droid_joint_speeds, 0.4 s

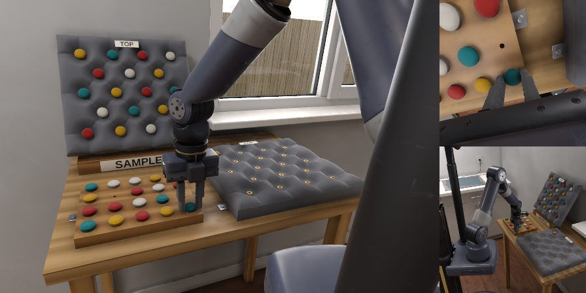R joints -51 40 99 0 41 29, 317 319 15, 0 1 -100, 37 -93 0, 28. Torso joints 542. Base. Camera -195 273 359, 93 -2 -37, -1 -100 5

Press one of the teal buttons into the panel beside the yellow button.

[0.00, -0.12, -0.02, 0.00, 0.14, 0.00, 0.81, 0.000, 0.000, 0.000, 0.000]
